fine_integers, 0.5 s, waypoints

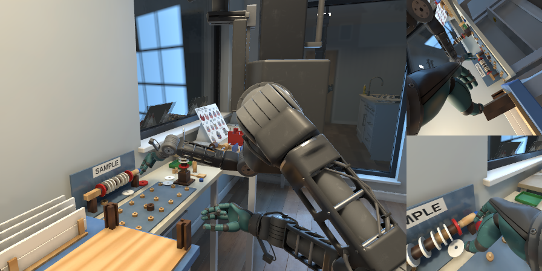R 565 -413 110, 59 21 -78, 36 -93 2, 36, tips 15 12 124, 15 82 125, 6 43 74, -10 40 66. L 188 42 129, 97 23 -2, -23 97 -1, 45, tips 15 -17 124, 24 -77 126, 7 -77 125, -10 -40 66. Base. Camera 90 781 557, 14 -97 -22, -99 -15 0
56535,-41341,11031,-28225,-5307,-9888,3575,1510,1178,12413,1523,8161,12527,639,4344,7383,-983,4010,6597,18785,4183,12856,-1886,15833,1722,4547,1545,-1658,12414,2364,-7695,12579,654,-7716,12542,-1009,-4005,6592,0,0,0

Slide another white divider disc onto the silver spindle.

59967,-38412,4056,-28566,-3716,-10315,3529,1516,1168,12413,1519,8159,12529,641,4357,7376,-983,4016,6581,18801,4179,12858,-1877,15831,1710,4520,1541,-1678,12414,2367,-7689,12582,656,-7698,12537,-992,-4009,6615,1,4,0
